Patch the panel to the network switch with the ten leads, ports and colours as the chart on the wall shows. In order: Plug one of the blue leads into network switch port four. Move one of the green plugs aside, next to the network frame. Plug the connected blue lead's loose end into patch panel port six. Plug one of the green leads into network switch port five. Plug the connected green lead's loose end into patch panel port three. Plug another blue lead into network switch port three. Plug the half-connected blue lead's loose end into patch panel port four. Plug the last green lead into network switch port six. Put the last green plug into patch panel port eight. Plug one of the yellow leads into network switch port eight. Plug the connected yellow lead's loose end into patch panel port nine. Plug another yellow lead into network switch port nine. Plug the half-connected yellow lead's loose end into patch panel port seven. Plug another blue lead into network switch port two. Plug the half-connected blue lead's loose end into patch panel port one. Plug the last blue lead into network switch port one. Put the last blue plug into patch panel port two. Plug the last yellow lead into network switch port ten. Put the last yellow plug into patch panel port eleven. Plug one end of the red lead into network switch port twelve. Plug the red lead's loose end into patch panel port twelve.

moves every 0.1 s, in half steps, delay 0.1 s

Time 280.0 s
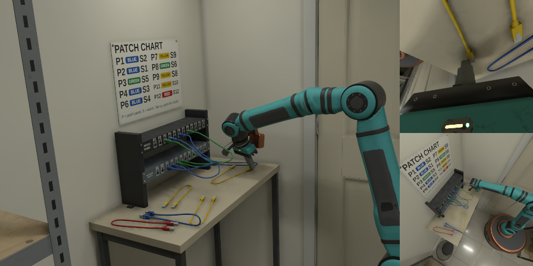C513 R552645683534591522446500584000

R500494500
R496478502501496498500
R487460506504492493500
R467456514512482484500
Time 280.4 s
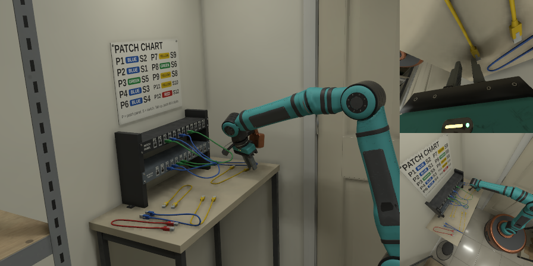C513 R552643683535591523445500584023

R446464524519472474500
R430476532526464469500
R422482537530460467500
R420484537533458467500
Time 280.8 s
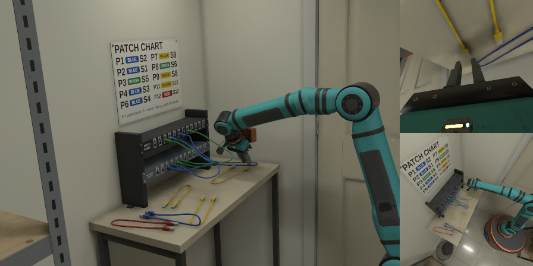C513 R544638687542583537434500575023

R422484537533458471500
R431488532532462475500
R445488525527470482500
R465492517519480488500
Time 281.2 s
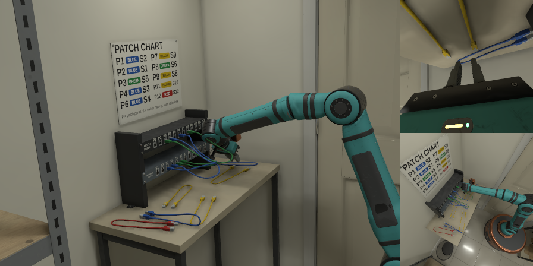C513 R532636693543568559419500559023

hold
R494496502
hold
hold
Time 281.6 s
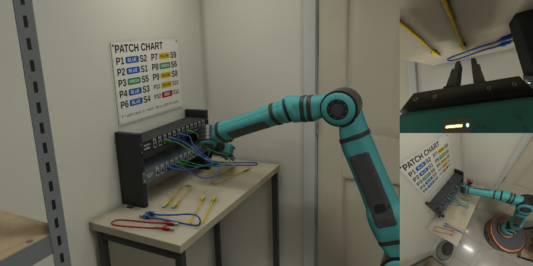C513 R529636694542563566416500554023

hold
R506522506
R510544512
R512558516502500499500
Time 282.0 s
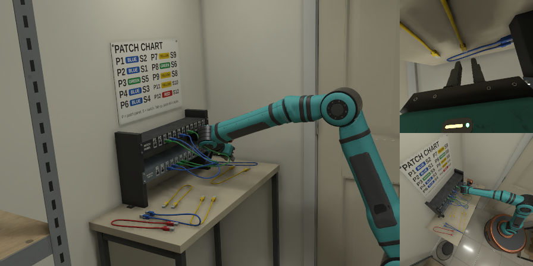C513 R529638695542563566416500554023

R511556517
R509538511
hold
hold
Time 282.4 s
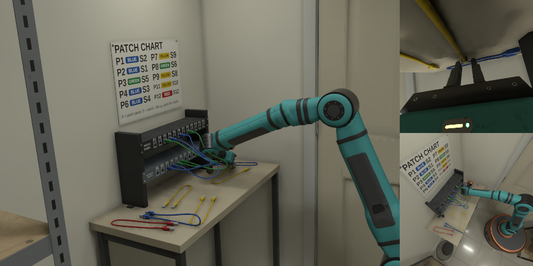C513 R530646697542562566416500554023

hold
hold
R502498499500500500477
hold
hold
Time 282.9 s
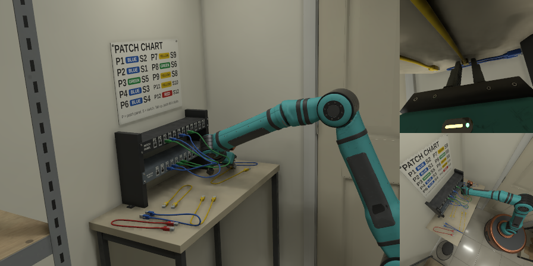C513 R530646697542562566416500554015

hold
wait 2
R509480514
R518464529
R532452551
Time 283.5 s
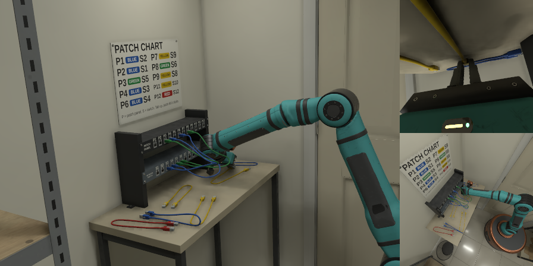C513 R531645698542562566416500554013

R542448563
R542436563
R534418554500496500500
R525394543501484502500
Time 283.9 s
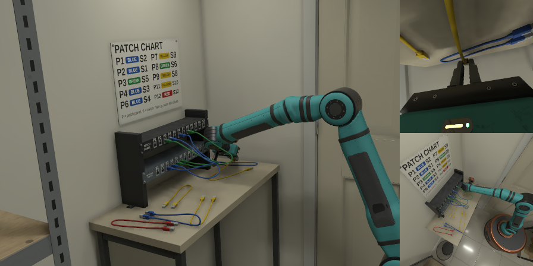C513 R536637707542562566416500554013

R518370536501468502500
R511348530501450502500
R505334527500438500500
R498324521501428502500
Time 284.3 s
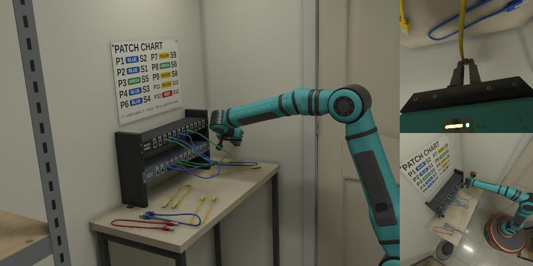C513 R539617713530563572408500538013

R495320515503422501500
R488318509502418501500
R484318502502416502500
R478318499502414502500
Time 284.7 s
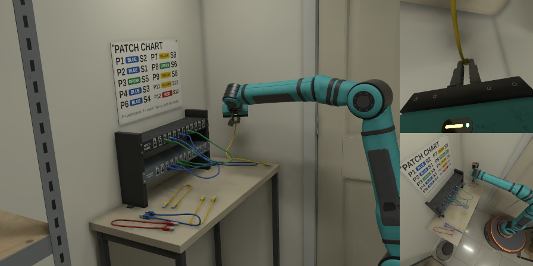C513 R538590716499563577400501498013

R475318492502414502500
R464324477502412502500
R453336458501414503500
R433368429503418503500
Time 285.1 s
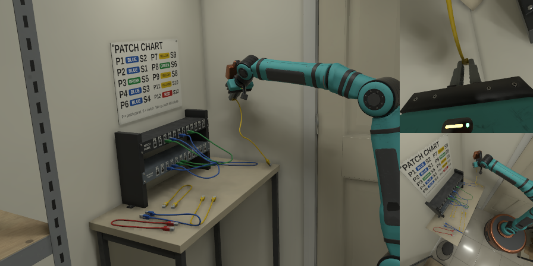C513 R534563714465564568411500454013

R415402403502426504500
R407438385500438503500
R407462379500448503500
R421480394499460501500
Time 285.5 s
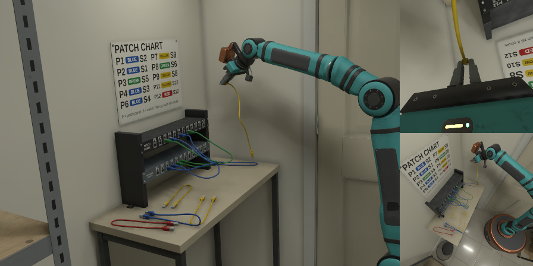C513 R521548700441563551435501424013

R439488418498470501500
R461494447
hold
hold
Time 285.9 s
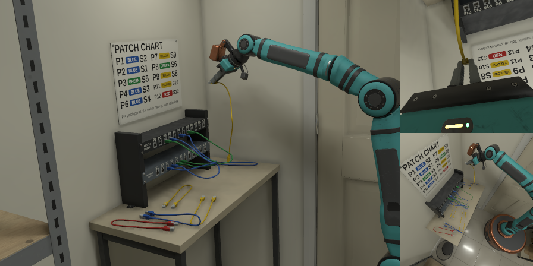C513 R512546688434563541447500415013

hold
hold
hold
hold
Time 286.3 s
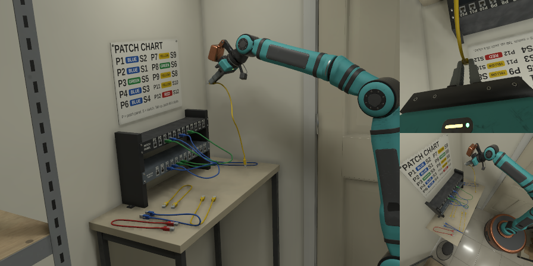C513 R511546688434563540448500415013

hold
R501498497
hold
hold
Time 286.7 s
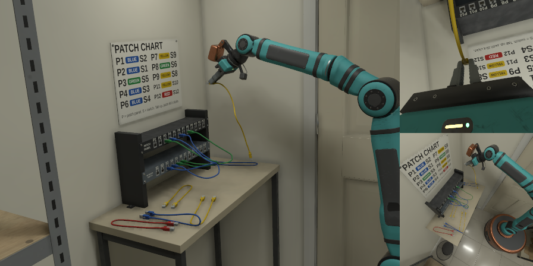C513 R511546687434563540448500415013

hold
hold
hold
hold
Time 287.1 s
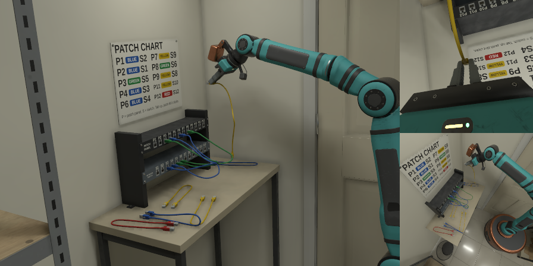C513 R511547687434563540448500415013

hold
hold
hold
hold
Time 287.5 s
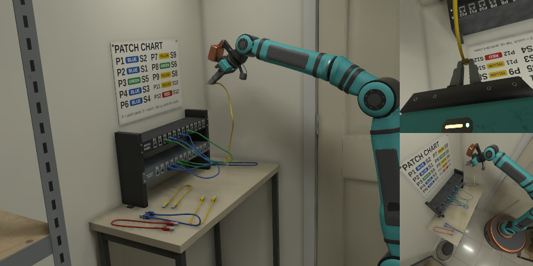C513 R511547687434563540448500415013

hold
hold
hold
hold
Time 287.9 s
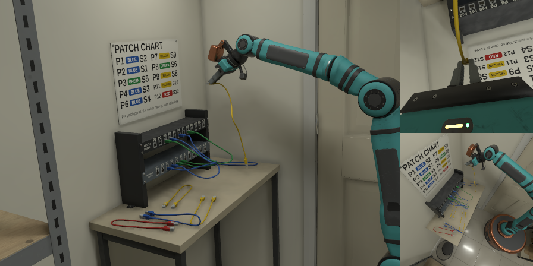C513 R511547687434563540448500415013

hold
hold
E497500
E480500
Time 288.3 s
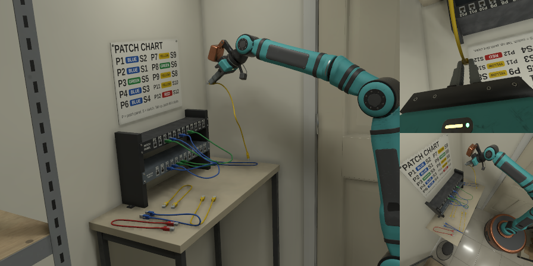C513 R511547687434563540448500415013

E449500
E415500
E389500
E380500
